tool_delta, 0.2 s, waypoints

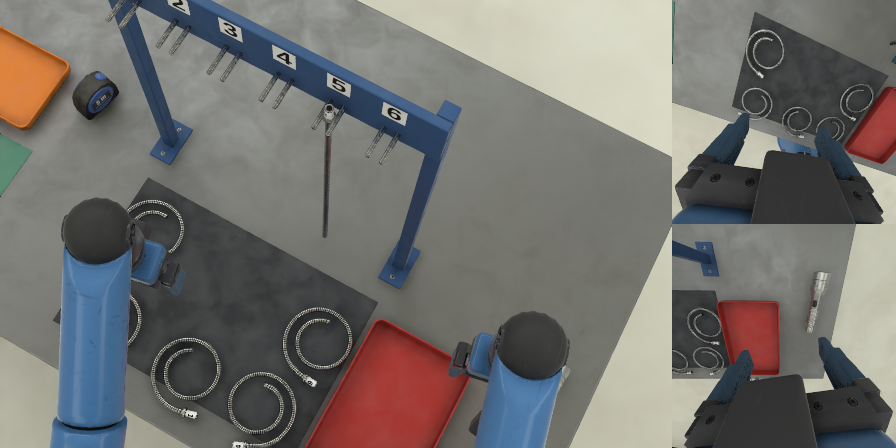R 236 1223 190, 0 100 0, 95 0 -31, 94. L -232 1209 327, 3 100 7, 95 -1 -31, 94. Camera 2204, 2 95 31, 100 -2 0

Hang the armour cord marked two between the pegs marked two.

R500500500 L513518475498516502500
